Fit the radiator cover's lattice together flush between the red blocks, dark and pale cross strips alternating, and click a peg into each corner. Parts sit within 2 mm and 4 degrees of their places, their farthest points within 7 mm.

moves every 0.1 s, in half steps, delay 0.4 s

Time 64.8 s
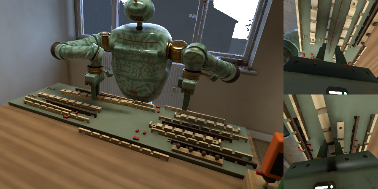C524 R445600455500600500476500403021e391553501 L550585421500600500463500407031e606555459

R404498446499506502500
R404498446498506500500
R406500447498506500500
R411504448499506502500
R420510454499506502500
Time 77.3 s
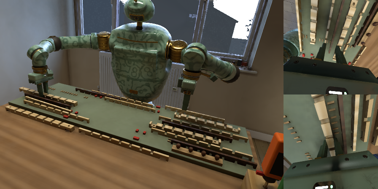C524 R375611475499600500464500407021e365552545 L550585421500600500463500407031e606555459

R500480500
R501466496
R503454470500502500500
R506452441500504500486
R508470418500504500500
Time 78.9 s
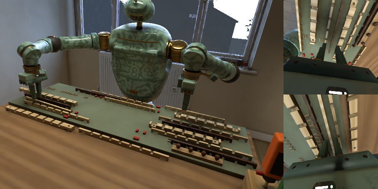C524 R377604454500600500461500408019e371550526 L550585421500600500463500407031e606555459

R500528502
R502522500
R500512500
R500506502
hold
hold
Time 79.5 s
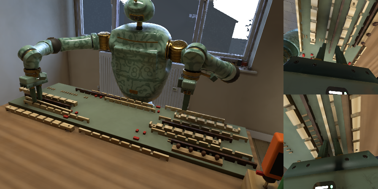C524 R377609455500600500461500408019e371552526 L550585421500600500464500407031e606555459

hold
R500498500500500502481
hold
hold
hold
R500492502
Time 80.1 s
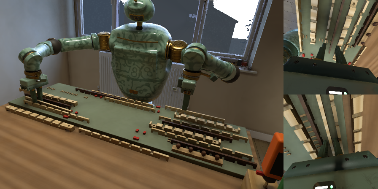C524 R377611455500600500461500408019e371553526 L550585421500600500464500407031e606555459

R500480502
R497464503
R493450504
R477458508500498498500
R457484517500494498500
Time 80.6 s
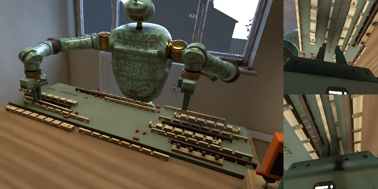C524 R377610455499600500461500408007e371552526 L550585421500600500463500407031e606555459

R453512518500494500500e492510518
R472530511
R493536504
R500532502
R500524502
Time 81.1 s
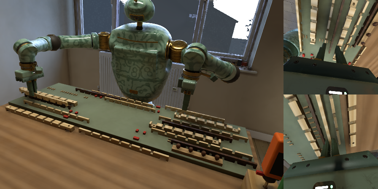C524 R370602457500600500463500407007e370548528 L550585421500600500463500407031e606555459

R500514500
R500508500
hold
hold
hold
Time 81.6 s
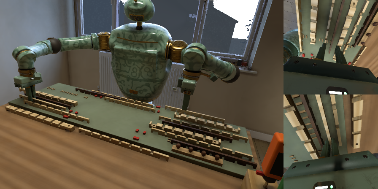C524 R368610458499600500464500407007e370552530 L550585421500600500463500407031e606555459

R500500502500498500512
R500498502
hold
R500492500
R500482500
R504470499
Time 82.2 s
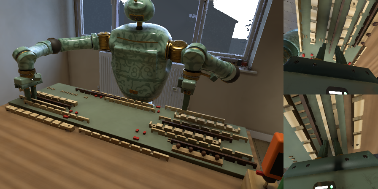C524 R368611458499600500464500407019e370553530 L550586421500600500463500407031e606555459

R522460488
R541456475500500500497
R564466461
R579478451
R586490448
